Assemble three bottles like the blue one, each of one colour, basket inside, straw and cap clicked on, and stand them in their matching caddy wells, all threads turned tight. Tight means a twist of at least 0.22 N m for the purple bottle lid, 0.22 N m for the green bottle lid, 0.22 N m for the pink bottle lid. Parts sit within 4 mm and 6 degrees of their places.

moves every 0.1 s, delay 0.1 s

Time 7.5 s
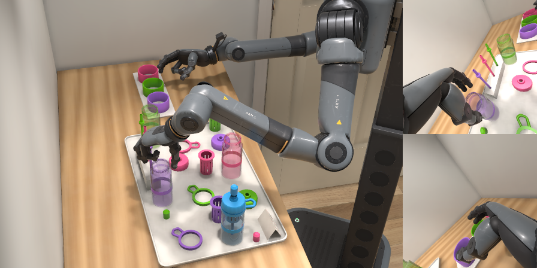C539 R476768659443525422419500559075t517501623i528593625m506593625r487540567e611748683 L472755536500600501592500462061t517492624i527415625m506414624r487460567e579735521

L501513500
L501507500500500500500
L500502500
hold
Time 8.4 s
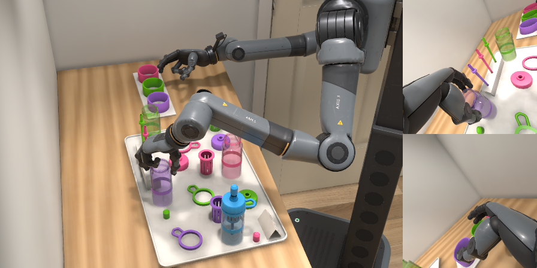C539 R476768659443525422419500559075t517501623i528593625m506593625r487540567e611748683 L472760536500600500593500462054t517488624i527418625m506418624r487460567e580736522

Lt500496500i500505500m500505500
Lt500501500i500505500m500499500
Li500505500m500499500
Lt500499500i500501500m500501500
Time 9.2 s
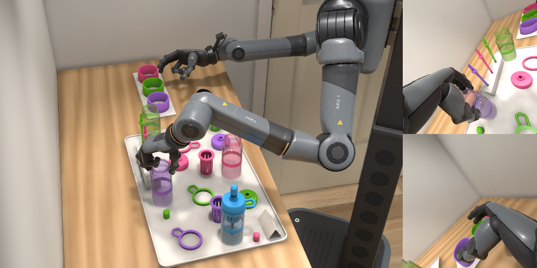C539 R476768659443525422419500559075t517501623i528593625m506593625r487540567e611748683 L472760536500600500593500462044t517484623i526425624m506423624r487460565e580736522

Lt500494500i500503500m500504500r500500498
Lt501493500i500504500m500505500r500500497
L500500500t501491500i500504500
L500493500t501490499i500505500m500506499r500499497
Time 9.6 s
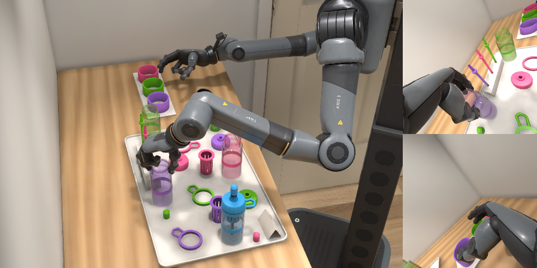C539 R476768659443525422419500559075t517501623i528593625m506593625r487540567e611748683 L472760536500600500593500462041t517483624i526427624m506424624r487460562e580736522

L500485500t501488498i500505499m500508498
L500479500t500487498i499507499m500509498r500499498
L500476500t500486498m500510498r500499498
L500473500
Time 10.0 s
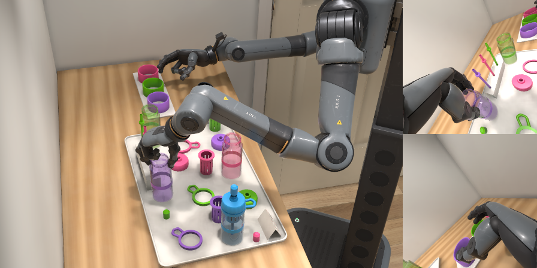C539 R476768659443525422419500559075t517501623i528593625m506593625r487540567e611748683 L472754536500600500593500462040t517482624i526428625m506424625r487459559e579735521

L500468500
L499457501t502486498r500499498
L499448502
L499444508
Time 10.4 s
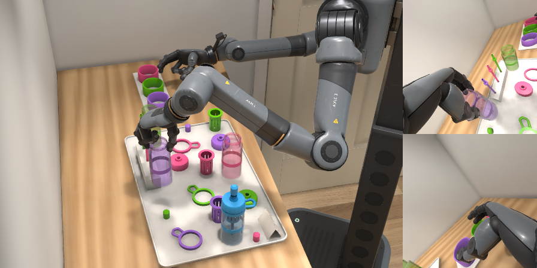C539 R476768659443525422419500559075t517501623i528593625m506593625r487540567e611748683 L472737536500600500593500462040t516483624i526428625m506424625r486458557e574732518

L498445516
L497451529500499499500
L496460540
L496472550500499500500
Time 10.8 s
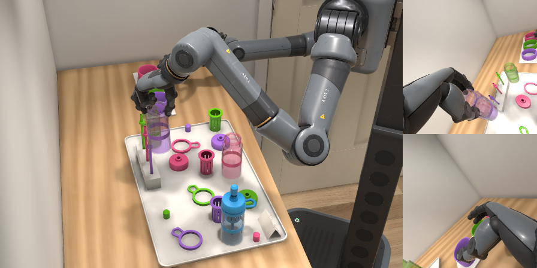C539 R476768659443525422419500559075t517501623i528593625m506593625r487540567e611748683 L471715545501600500593499463040t517483624i526428625m506424625r486457556e561725515

L495482555500498500500
L495492558501498500500e472494513
L495499559501498501500e473497516
L496506559
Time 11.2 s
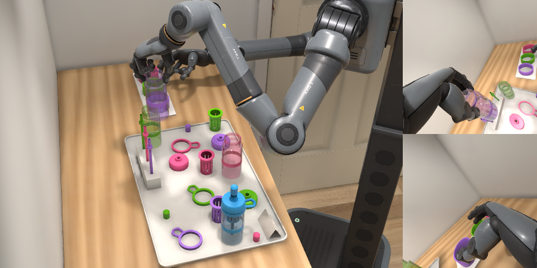C539 R476768659443525422419500559075t517501623i528593625m506593625r487540567e611748683 L469709569501600500594499466040t517483624i526428625m506424625r486457556e547720518

L496511559500499500500
L496514558501498500500
L496517557
L496520556501499500500
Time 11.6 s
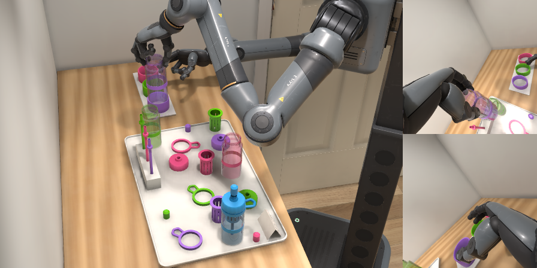C539 R476768659443525422419500559075t517501623i528593625m506593625r487540567e611748683 L467714594501600500595499469040t517483624i526428625m506424625r486457556e536719526

L496522555500499500500
L496525554500498501500
L496527553
L497530551501499500500
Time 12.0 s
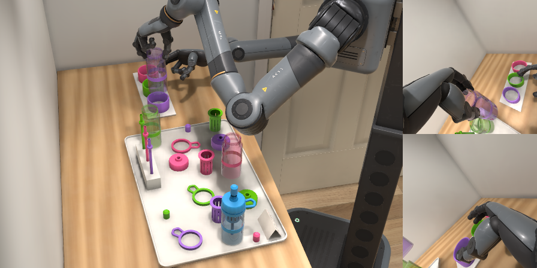C539 R476768659443525422419500559075t517501623i528593625m506593625r487540567e611748683 L465724617500600499596499471040t517483624i526428625m506424625r486457556e528720539

L497533548501499500500
L497536543501499500500
L497536536501499500500
L499532523
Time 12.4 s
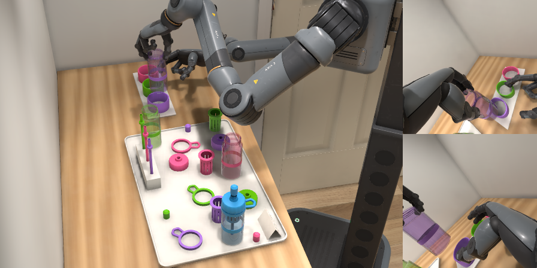C539 R476768659443525422419500559075t517501623i528593625m506593625r487540567e611748683 L464739637501600499596499473040t517483624i526428625m506424625r486457556e525723553

L500524511
L500513503
L500504499
hold
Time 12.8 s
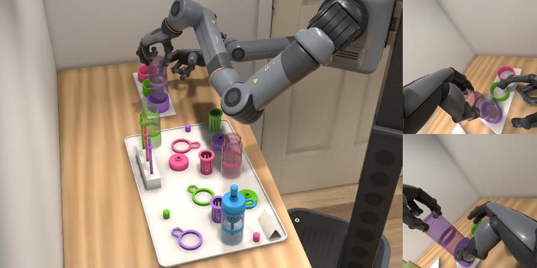C539 R476768659443525422419500559075t517501623i528593625m506593625r487540567e611748683 L464747642501600500596499473040t517483624i526428625m506424625r486457556e526726557

L500500500
hold
L499502500500500502500
L499504500499500503500
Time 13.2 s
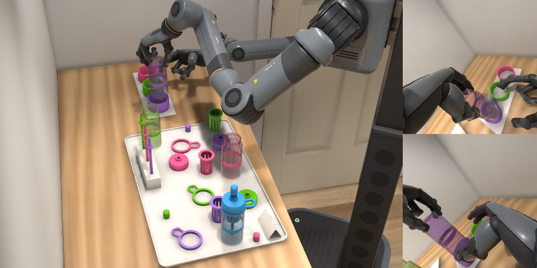C539 R476768659443525422419500559075t517501623i528593625m506593625r487540567e611748683 L463747642500600500596500473040t517483624i526428625m506424625r486457556e526726557

L499505499
L499505500
L500505500
L501505500
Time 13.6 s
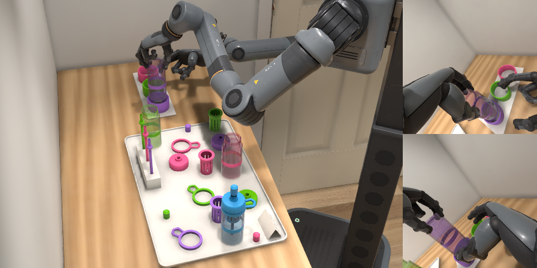C539 R476768659443525422419500559075t517501623i528593625m506593625r487540567e611748683 L463750641498600499596502473040t517483624i526428625m506424625r486457556e527726557

L501505500
L500505500
L500505500
L500505500
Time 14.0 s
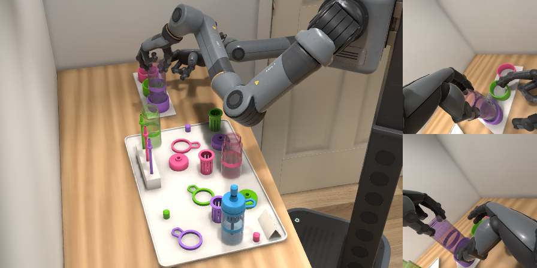C539 R476768659443525422419500559075t517501623i528593625m506593625r487540567e611748683 L463752641498600499596502473040t517483624i526428625m506424625r486457556e528727557

L500505500
L500505500
L501505500
L501505500
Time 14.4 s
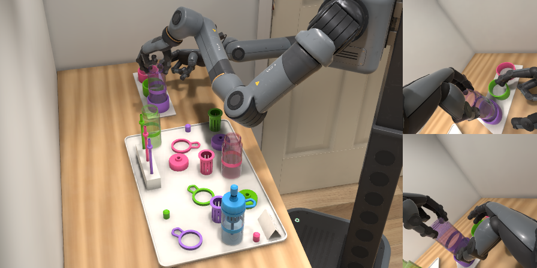C539 R476768659443525422419500559075t517501623i528593625m506593625r487540567e611748683 L463754641498600499596502473040t517483624i526428625m506424625r486457556e528728556

L500505500
L500505500
L500505500
L500505500
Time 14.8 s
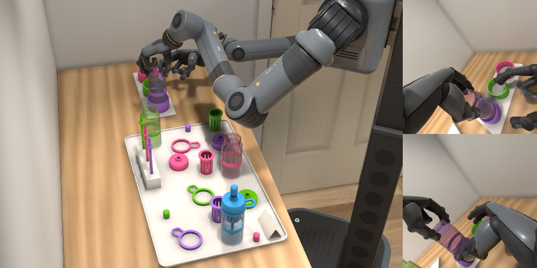C539 R476768659443525422419500559075t517501623i528593625m506593625r487540567e611748683 L463757641498600499596502473040t517483624i526428625m506424625r486457556e529728556

L500505500
L500506500
L500506500
L500505500
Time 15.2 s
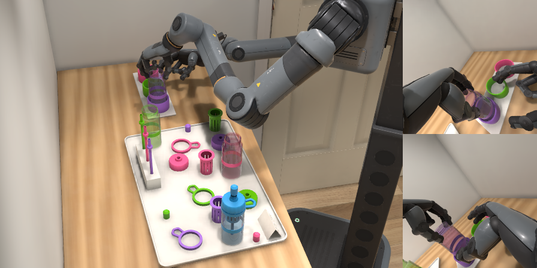C539 R476768659443525422419500559075t517501623i528593625m506593625r487540567e611748683 L463759642498600499596502473040t517483624i526428625m506424625r486457556e530729556

L500500499
hold
hold
L500500500
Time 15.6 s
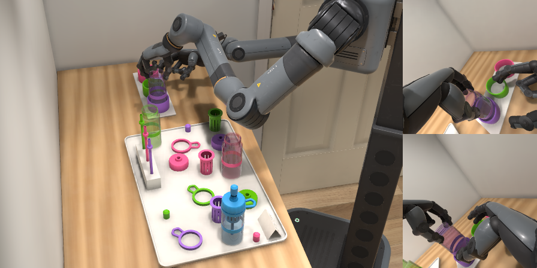C539 R476768659443525422419500559075t517501623i528593625m506593625r487540567e611748683 L463759641498600499596502473040t517483624i526428625m506424625r486457556e530729556

hold
Lt500486498m500510497
Lt500490499i500504500m500507498
Lt500497500i500501500m500502500
L500500499t500501500i500499500m500499500
Lt500501500i500498500m500498500
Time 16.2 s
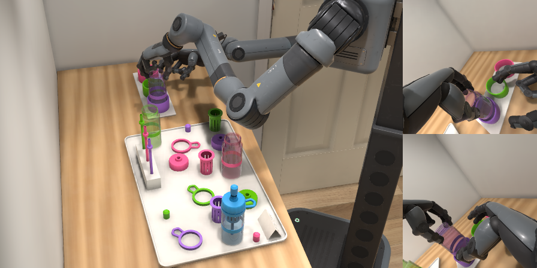C539 R476768659443525422419500559075t517501623i528593625m506593625r487540567e611748683 L463759641498600499596502473041t516483624i526428625m506424625r486457556e530729556

Lt500502500i500498500m500497500
Lt500503500i500497500m500497500
Lt500506500i501492500m500494500r500501502
L500500500500499501500t500508500i501490500m500494500r500501505
